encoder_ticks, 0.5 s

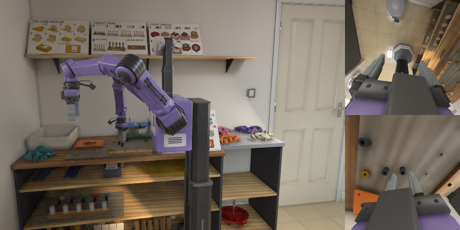R joints 134 11 -53 115 64 -45 65, 297 -552 917, 0 0 -100, -56 83 0, 33. L joints 145 19 51 84 -5 -104 77, 499 98 1208, 0 0 -100, 0 -100 0, 94. Torso joints 780. Base. Camera 273 1319 1417, -18 -97 -17, -98 18 0
3567,2178,1443,3357,2781,1535,2784,33,3701,2263,2627,3004,1990,866,2922,94,780,0,0,2048

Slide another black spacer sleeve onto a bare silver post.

3519,2227,1485,3337,2815,1592,2729,33,3703,2265,2626,3005,1990,866,2922,94,780,0,0,2048
